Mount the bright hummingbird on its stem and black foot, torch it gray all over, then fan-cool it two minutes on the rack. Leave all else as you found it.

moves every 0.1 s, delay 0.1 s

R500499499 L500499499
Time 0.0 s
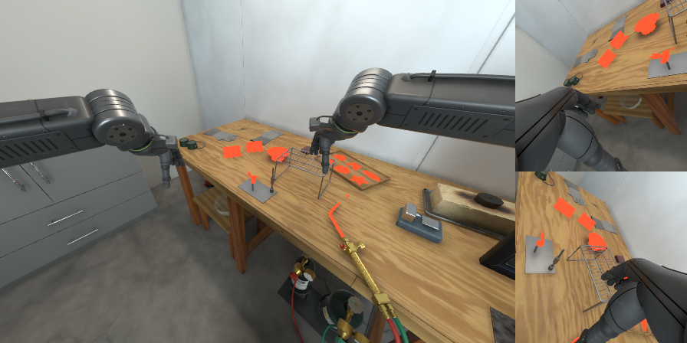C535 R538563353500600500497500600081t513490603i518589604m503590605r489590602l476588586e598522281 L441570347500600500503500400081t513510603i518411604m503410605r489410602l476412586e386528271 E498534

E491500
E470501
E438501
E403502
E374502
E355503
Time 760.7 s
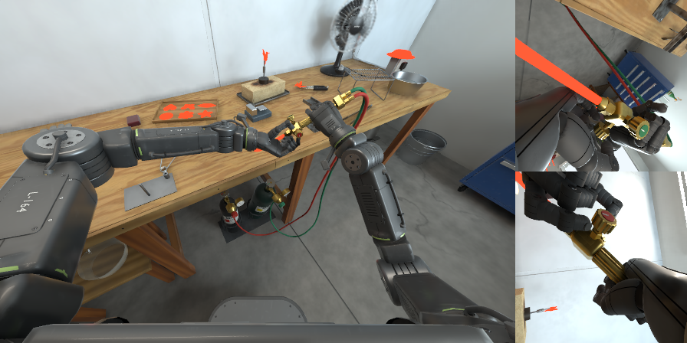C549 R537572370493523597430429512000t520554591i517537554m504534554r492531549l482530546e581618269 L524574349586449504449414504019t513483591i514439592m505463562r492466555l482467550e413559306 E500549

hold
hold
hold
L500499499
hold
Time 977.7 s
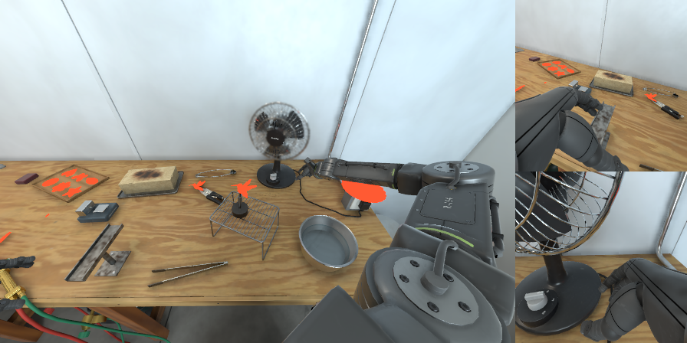C538 R544628406443579524539500592029t513510604i512568606m505536562r492534555l482533550e595563315 L385595284558567547563500423078t513506604i520415605m505416606r492466555l482467550e382566170 E464538

hold
hold
hold
hold
hold
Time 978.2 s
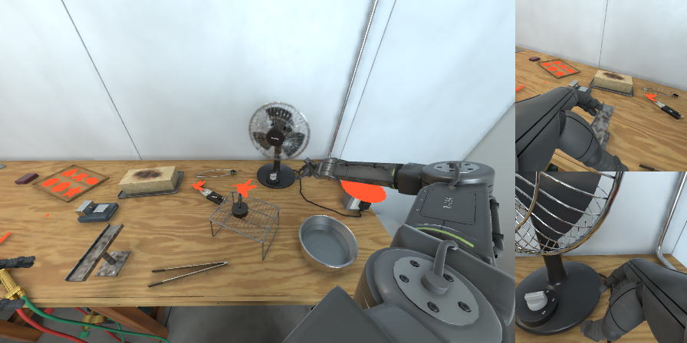C538 R544628406443579524539500592029t513510604i512568606m505536562r492534555l482533550e595563315 L385595284558567547563500423078t513506604i520415605m505416606r492466555l482467550e382566170 E464538

hold
hold
hold
hold
hold
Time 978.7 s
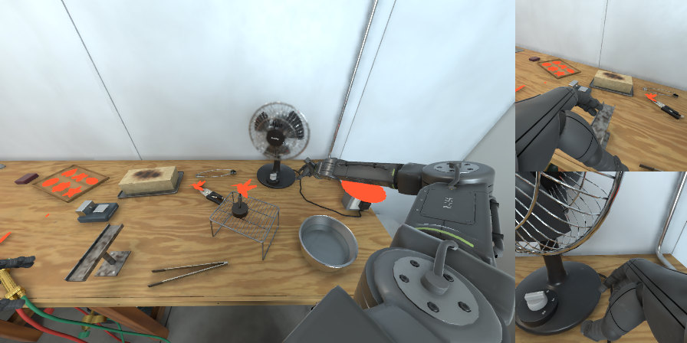C538 R544628406443579524539500592029t513510604i512568606m505536562r492534555l482533550e595563315 L385595284558567547563500423078t513506604i520415605m505416606r492466555l482467550e382566170 E464538

hold
hold
hold
hold
hold
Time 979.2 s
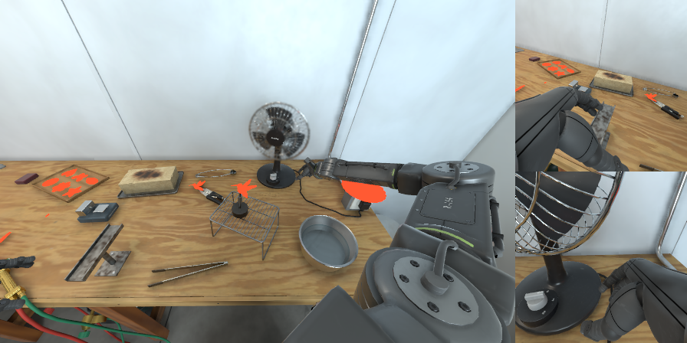C538 R544628406443579524539500592029t513510604i512568606m505536562r492534555l482533550e595563315 L385595284558567547563500423078t513506604i520415605m505416606r492466555l482467550e382566170 E464538

hold
hold
hold
hold
hold
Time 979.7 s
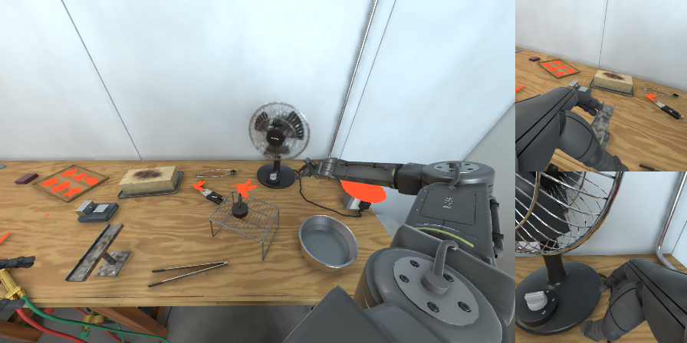C538 R544628406443579524539500592029t513510604i512568606m505536562r492534555l482533550e595563315 L385595284558567547563500423078t513506604i520415605m505416606r492466555l482467550e382566170 E464538

hold
hold
hold
hold
hold
